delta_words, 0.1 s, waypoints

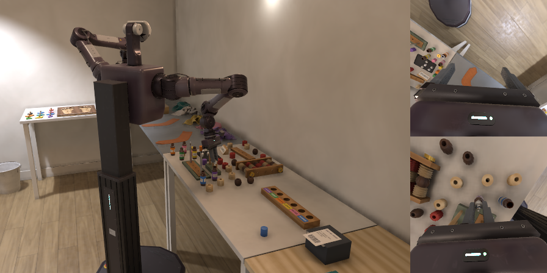R 51 687 1774, 19 97 -15, -61 0 -79, 17. L -489 365 2232, 0 100 0, -82 0 57, 110. Base. Camera 809, 0 30 95, 100 0 0

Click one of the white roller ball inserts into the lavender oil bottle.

R left 1 down 3 tipaway 0 close 17 L left 1 near 2 tipaway 0 B500500500
